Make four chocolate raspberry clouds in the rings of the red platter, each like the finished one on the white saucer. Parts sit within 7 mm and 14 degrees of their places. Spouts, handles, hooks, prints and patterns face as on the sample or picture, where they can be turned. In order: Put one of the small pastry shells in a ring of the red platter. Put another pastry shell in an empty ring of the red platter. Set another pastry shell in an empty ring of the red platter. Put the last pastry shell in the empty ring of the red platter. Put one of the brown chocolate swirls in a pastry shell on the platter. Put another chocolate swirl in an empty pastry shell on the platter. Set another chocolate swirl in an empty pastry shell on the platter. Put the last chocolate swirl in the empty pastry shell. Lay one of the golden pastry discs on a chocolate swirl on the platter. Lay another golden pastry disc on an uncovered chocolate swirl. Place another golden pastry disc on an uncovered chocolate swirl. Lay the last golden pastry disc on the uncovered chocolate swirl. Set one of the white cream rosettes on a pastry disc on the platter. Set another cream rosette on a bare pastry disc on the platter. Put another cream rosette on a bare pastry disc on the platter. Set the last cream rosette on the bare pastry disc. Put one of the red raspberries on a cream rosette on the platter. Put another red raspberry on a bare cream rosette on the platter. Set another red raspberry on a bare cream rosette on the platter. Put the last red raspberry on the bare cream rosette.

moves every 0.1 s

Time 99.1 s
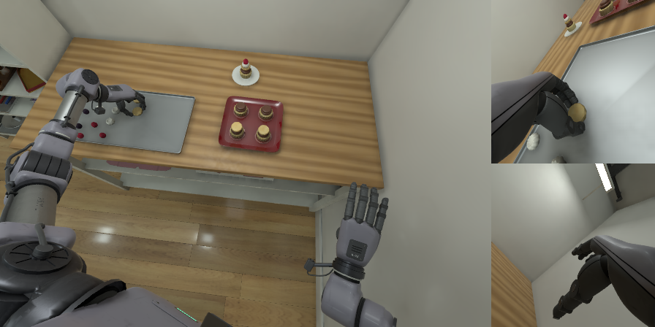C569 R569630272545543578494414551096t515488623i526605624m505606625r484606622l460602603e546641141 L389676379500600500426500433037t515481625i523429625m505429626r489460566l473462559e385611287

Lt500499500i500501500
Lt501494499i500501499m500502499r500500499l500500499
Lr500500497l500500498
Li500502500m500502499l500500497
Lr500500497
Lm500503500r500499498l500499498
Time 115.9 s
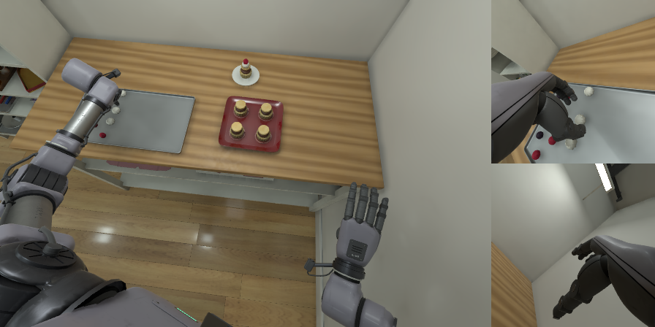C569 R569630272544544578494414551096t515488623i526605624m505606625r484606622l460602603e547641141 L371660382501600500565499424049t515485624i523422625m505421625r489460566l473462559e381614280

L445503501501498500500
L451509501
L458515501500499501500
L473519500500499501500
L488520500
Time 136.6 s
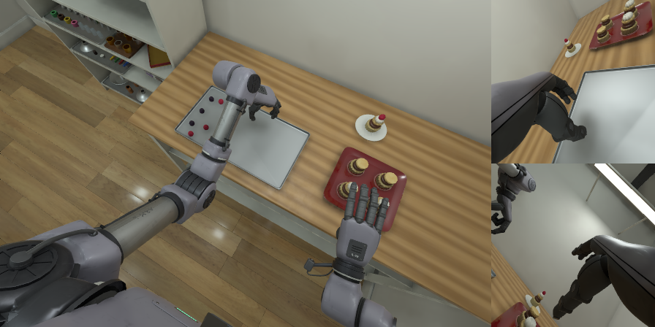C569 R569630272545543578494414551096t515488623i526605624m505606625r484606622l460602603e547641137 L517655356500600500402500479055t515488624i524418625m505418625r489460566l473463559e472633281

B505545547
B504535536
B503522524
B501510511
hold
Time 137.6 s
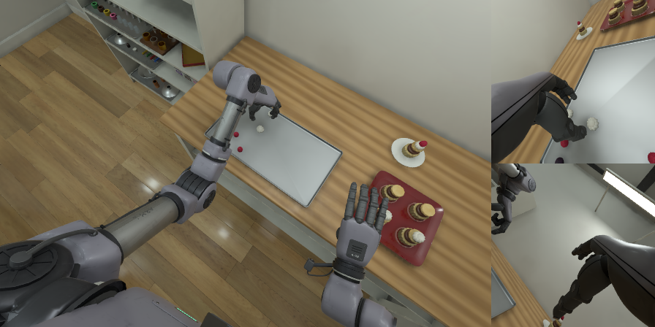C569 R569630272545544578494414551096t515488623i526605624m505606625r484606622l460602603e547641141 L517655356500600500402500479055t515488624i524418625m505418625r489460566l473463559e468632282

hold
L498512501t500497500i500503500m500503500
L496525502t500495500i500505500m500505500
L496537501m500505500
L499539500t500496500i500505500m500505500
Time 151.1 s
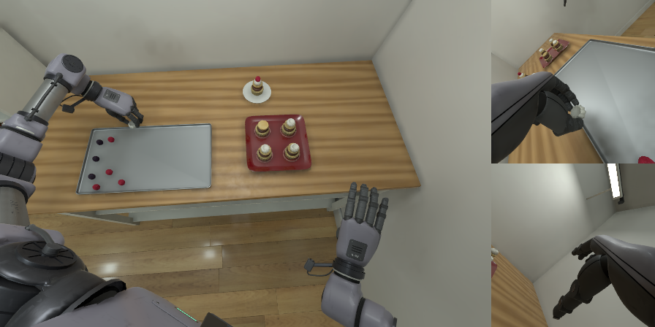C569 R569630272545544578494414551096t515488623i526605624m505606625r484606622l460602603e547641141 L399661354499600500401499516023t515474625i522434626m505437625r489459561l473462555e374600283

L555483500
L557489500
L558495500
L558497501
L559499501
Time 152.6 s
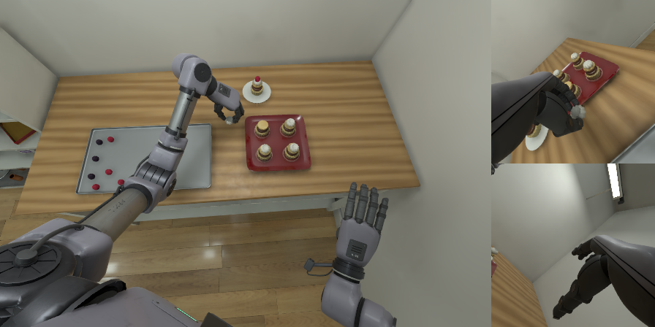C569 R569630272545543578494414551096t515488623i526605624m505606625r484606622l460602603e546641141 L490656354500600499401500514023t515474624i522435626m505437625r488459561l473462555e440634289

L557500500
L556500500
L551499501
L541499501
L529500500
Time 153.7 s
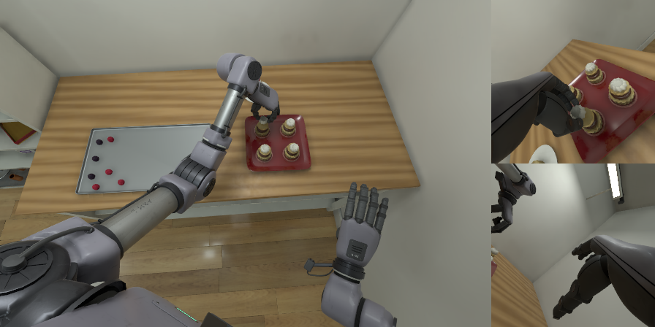C569 R569630272545544578494414551096t515488623i526605624m505606625r484606622l460602603e547641141 L518656354500600500401500514023t515474624i522435626m505437625r488459561l473462555e468627289

L500506500501500499500
L500511500
L500514500
L500512500
L500509500
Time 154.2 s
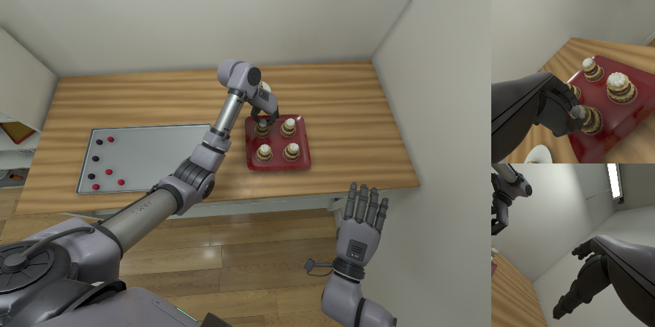C569 R569630272545544578494414551096t515488623i526605624m505606625r484606622l460602603e547641141 L518661354501600500401501514023t515474624i522435626m505437625r488459561l473462555e467629287

L500505500
L500502500
hold
hold
Lt500498500i500502500m500501500
L500500500500501500500t500501500i500500501m500501500
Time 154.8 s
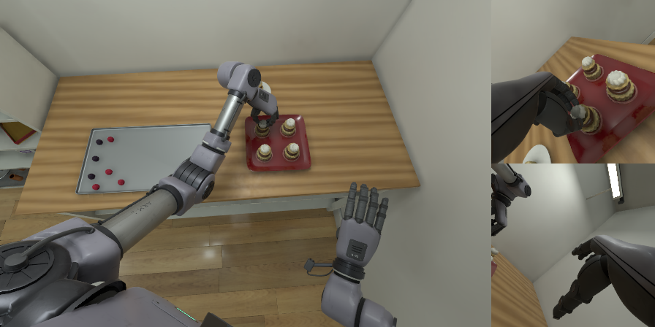C569 R569630272545544578494414551096t515488623i526605624m505606625r484606622l460602603e547641141 L518662354501600501401501514023t515474624i522434626m505437625r488459561l473462555e467629287

Li500499500m500499500
L500500500500501500500
L500499500500502500500t500501500i500499499m500498500
L500498500i500498500m500498500
L500494501t500505500i500495500m500494500
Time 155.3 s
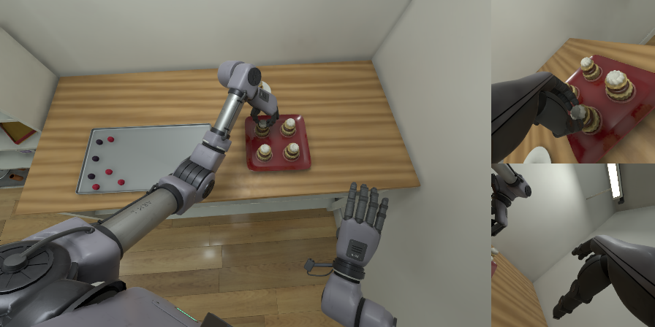C569 R569630272545544578494414551096t515488623i526605624m505606625r484606622l460602603e547641141 L518662354501600501401500517027t514476624i522433626m505435625r488459561l473462555e467628288

L500491500t500508500i501491500m500490500r500501503l500501502
L500488500t501510500i501490500m500487500r500501504l500501503
L500488500t501511500i501489500m500487500r500501504l500501503
L500492500m500491500l500500502
Lt500504500l500500502
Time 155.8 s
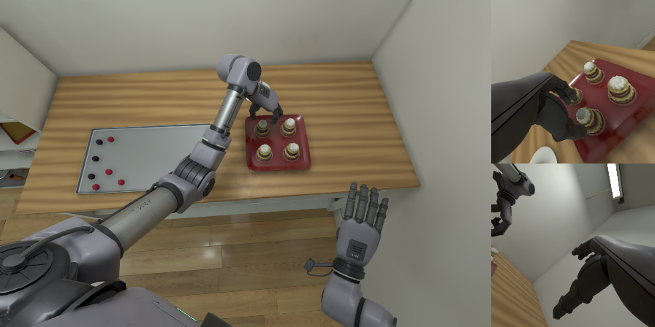C569 R569630272545543578494414551096t515488623i526605624m505606625r484606622l460602603e547641141 L518657355501600501401501517055t515489624i524419626m505419625r489460565l473463558e468627289

Lt500501500r500500501
Lt500499500
Lt500499500
Lt500502500i501496500m500505498
Lt500509501i501489501m500518489
Lt500517500i502482500m500532472
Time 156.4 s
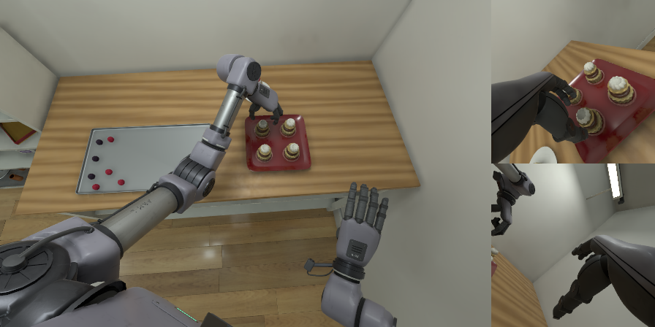C569 R569630272545544578494414551096t515488623i526605624m505606625r484606622l460602603e547641141 L518657354501600501401501517060t515495625i524410627m505430618r489460566l473463560e468627289

Lt500519498i502483498m500532461
Lt500514498i501489498m500520462
Lm500507477
Lm500501491
Lm500500497
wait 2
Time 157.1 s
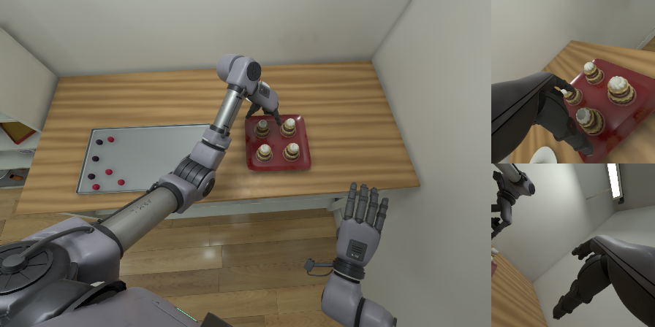C569 R569630272545544578494414551096t515488623i526605624m505606625r484606622l460602603e547641141 L518657354501600501401501517072t515512623i526395625m505456574r489460566l473463560e468627289

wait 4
L495497500t500492501i499506501
L487495499t500489501i499510501
L472496498500501500500t500487501i499512501
L459499498t500488500i499510500
L450500497500502501500t500489500i499510500
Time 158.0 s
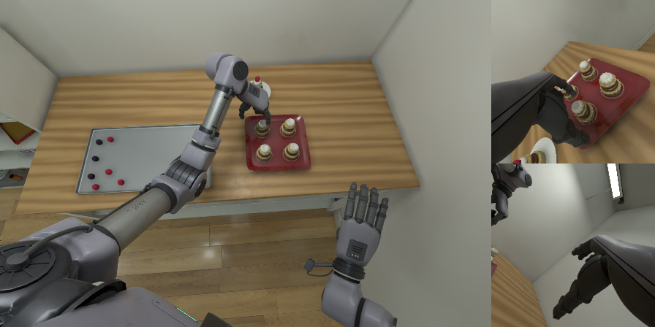C569 R569630272545544578494414551096t515488623i526605624m505606625r484606622l460602603e547641141 L508655354501600501402501517051t515498624i525408626m505456574r489460566l473463560e459631289

L445500497t500489500i499510500
L445500497499502500500t500489500i499511500
L445500496t500490500i499511500
L446500496499501500500t500497500i500505500
L445500496500502500500t500499500i500505500
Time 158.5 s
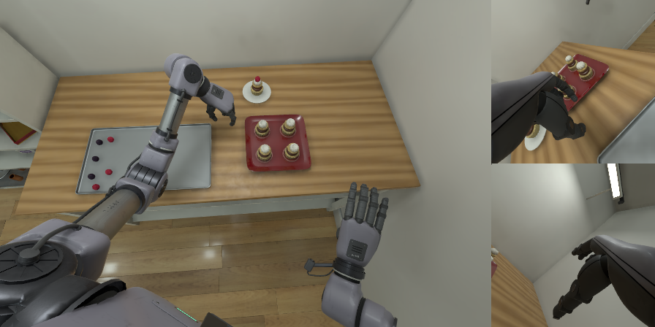C569 R569630272544544578494414551096t515488623i526605624m505606625r484606622l460602603e547641141 L479655352500600501402500520028t515483624i523424626m505456574r489460566l473463560e430634289

L446500497t500499500
L445500497500502500500t500498500
L445500497i500503500
L445500497499501500500t500496500i500505499m500500497r500499498l500500498
L445500497499501500500t500498500i500499500m500501500r500499500l500500499
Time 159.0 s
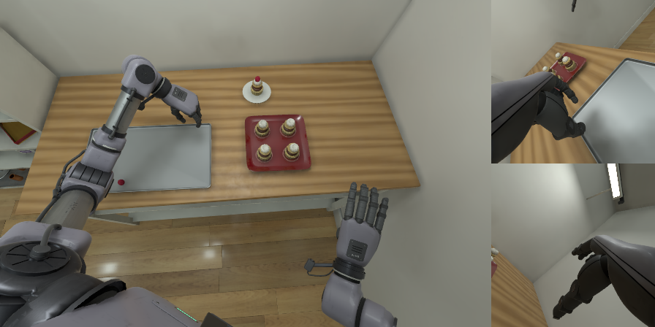C569 R569630272544544578494414551096t515488623i526605624m505606625r484606622l460602603e547641141 L450655350500600501403500523024t515482624i523428626m505456574r489460566l473463559e398624286

L445500497499502500500t500499500i500498500m500500501r500500501l500500501
L445500496l500500501
L445500496500501500500
L445500496500502500500
L444500497
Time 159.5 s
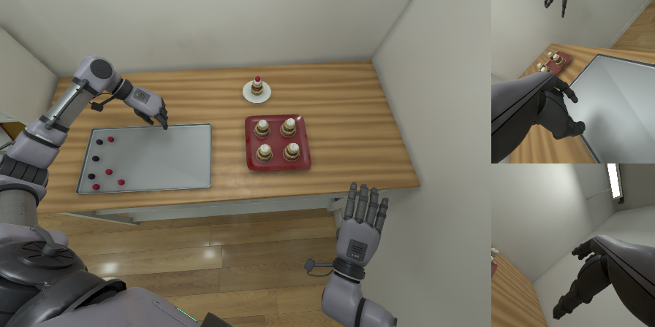C569 R569630272544544578494414551096t515488623i526605624m505606625r484606622l460602603e547641141 L421655349500600500403500526024t515481624i523426626m505456575r489460566l473463560e375603282

L445500497500501500500
L444500496500501500500
L445500496500502500500
L445501496
L447504496499502501500
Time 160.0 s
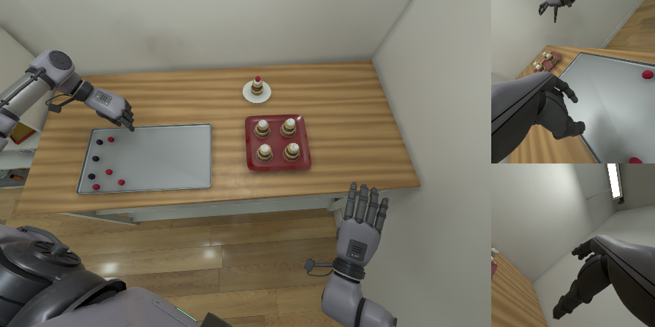C569 R569630272544544578494414551096t515488623i526605624m505606625r484606622l460602603e547641141 L393655347501600501404500528024t515481624i523426626m505456575r489460566l473463560e366586280

L446508496499502501500
L451517497
L459523497500501501500
L477525498
L491523499
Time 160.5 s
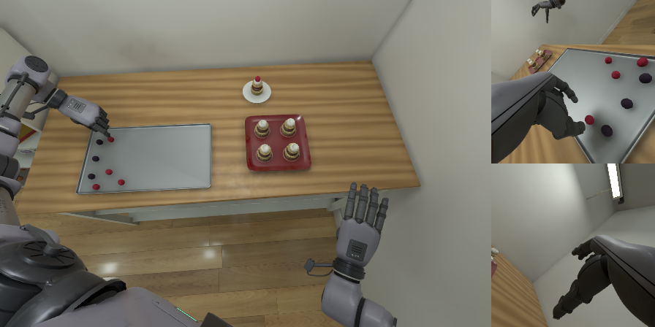C569 R569630272545544578494414551096t515488623i526605624m505606625r484606622l460602603e547641141 L370663346500600500405500530024t515481624i523426626m505456575r489460566l473463560e371595283

L499515500
hold
L500501501
hold
hold
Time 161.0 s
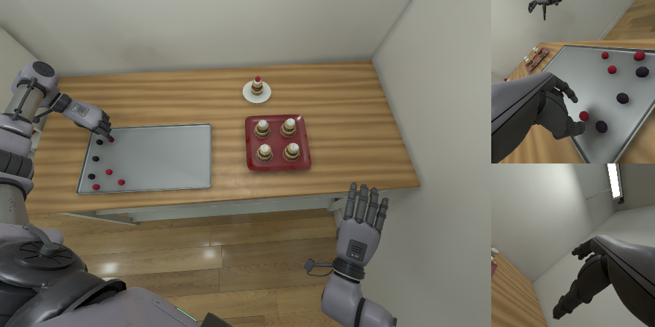C569 R569630272545544578494414551096t515488623i526605624m505606625r484606622l460602603e547641141 L369667346499600500405499531024t515481624i523426626m505456575r489460566l473463560e374599284

L502508501t500498500i500502500
L503516502500500499500t500495500i500505500
L503520502
L502518501t500495500i500505500
L500513500t500496500i500505500
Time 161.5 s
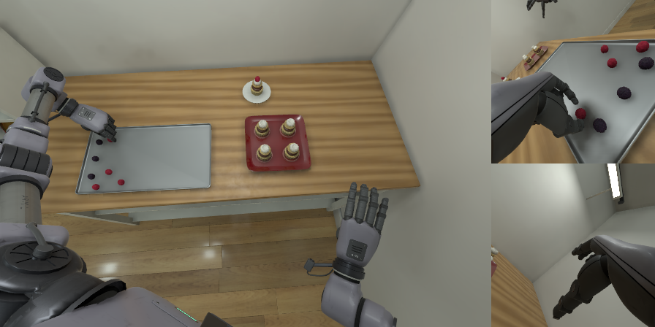C569 R569630272545543578494414551096t515488623i526605624m505606625r484606622l460602603e546641141 L370675346501600500405501531017t515476624i522431626m505456575r489460566l473463560e380604288

L500507500t500496500i500505500
Lt500496500i500505500
Lt500496500i500505500
Lt500496500i500505500
L499500500t500496500i500505500
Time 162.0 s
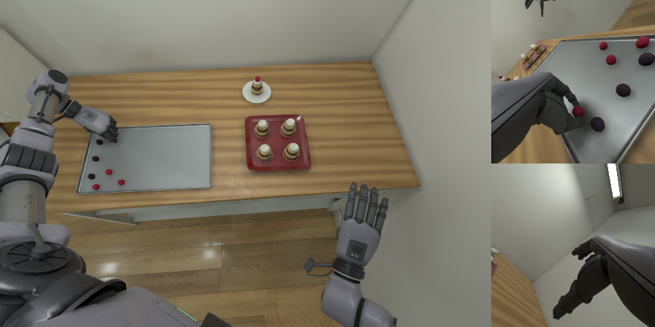C569 R569630272545544578494414551096t515488623i526605624m505606625r484606622l460602603e546641141 L370676346500600500405500531008t515471625i522438626m505456575r489460566l473463560e381605288

Lt500498499i500503499m500500499
L500501500t500497499i499504498m500500497r500500498l500500498
Lt500494499i499506498r500500497
Lm500500497l500500497
L500499500m500500497r500500497
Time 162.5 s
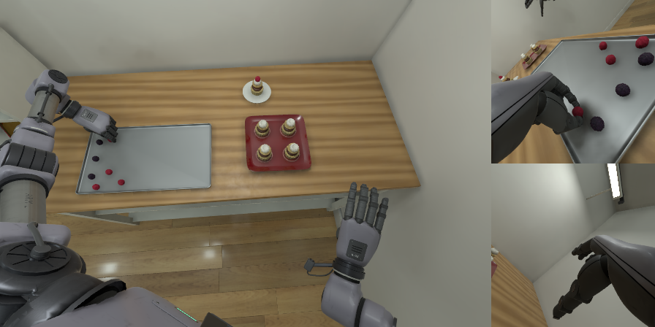C569 R569630272545544578494414551096t515488623i526605624m505606625r484606622l460602603e547641141 L370676346500600500405500531006t515470625i522440626m505456572r489460564l473462557e381605289

L501492500
L502482500
L507469501500499500500t502495499m500500499r500499499l500499499
L517461501500498500500
L532462502500497500500
